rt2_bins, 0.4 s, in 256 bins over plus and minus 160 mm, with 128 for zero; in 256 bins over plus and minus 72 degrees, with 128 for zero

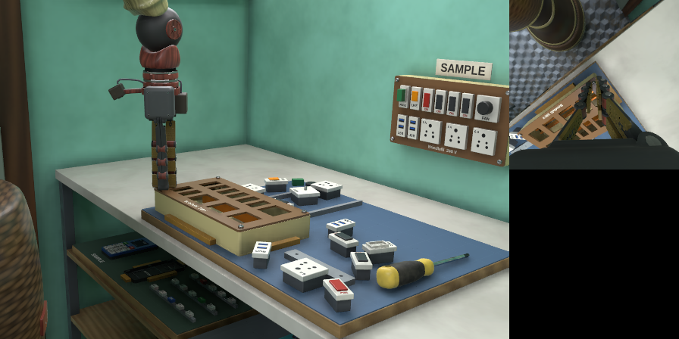R 399 263 82, 1 1 -100, 20 98 1, 7. Camera 304 -818 380, 24 94 -25, 97 -24 2

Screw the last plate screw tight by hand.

0 128 129 129 128 128 142 255
